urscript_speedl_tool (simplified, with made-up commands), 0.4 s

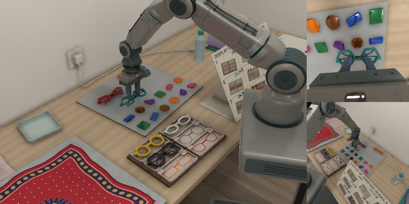R -102 860 1226, 0 100 0, -64 0 -77, 38. Base. Camera 1719, -1 59 81, 100 2 0

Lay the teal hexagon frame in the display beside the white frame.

speedl(in_tool([0.292, -0.009, -0.002, 0.00, -0.01, 0.05]), a=5)
rq_move(189)
set_base([0.000, 0.000, 0.000])
